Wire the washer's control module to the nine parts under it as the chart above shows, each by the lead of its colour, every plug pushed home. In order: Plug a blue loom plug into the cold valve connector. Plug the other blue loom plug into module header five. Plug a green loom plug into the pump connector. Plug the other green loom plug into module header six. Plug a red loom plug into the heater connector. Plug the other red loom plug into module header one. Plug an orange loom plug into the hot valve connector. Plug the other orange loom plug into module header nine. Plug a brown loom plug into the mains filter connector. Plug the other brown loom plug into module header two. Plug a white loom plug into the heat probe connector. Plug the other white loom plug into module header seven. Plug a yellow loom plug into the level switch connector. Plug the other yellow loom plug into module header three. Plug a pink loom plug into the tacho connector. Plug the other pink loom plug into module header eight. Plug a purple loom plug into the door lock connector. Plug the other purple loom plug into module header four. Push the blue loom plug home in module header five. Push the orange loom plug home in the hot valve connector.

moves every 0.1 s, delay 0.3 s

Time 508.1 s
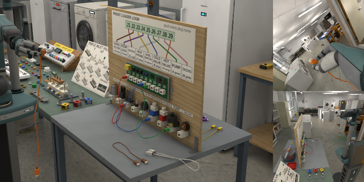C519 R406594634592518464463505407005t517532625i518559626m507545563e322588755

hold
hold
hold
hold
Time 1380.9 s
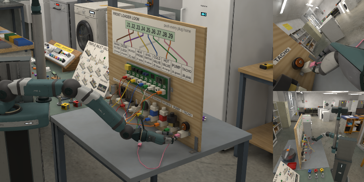C519 R543727727586513549548512413017t515524624i516569625m506543577e416665736

hold
R491499494500501500500
R483498487500502500500
R480498485500502500500
R482499488500502500500
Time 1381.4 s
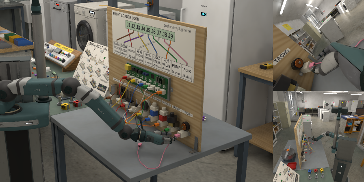C519 R542727727586513549548512413018t515524624i515570625m506543575e416663735

R489500493
hold
hold
hold
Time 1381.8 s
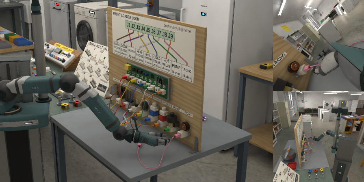C519 R534727721588513546545512411018t515524624i515570625m506543575e415656733

R488499492500501500500
R474498484500503500500
R461495477500504500500
R452492475499505501500
